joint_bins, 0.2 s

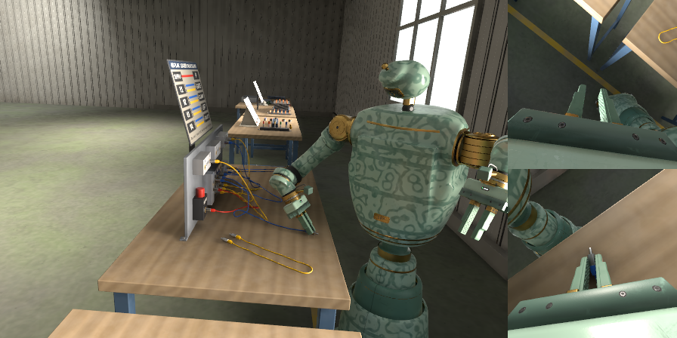R joints 17 42 -22 119 116 -113 -28, 336 -170 876, -18 57 -80, 95 31 1, 13. L joints 99 90 -81 137 115 -91 53, 386 332 1069, 38 -15 -91, -38 -93 0, 25. Torso joints 332. Base. Camera 1324 545 1429, -67 -69 -27, -72 69 4

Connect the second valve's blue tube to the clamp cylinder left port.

132 131 131 133 135 125 139 1 128 128 128 128 128 128 128 57 128 128 128 128
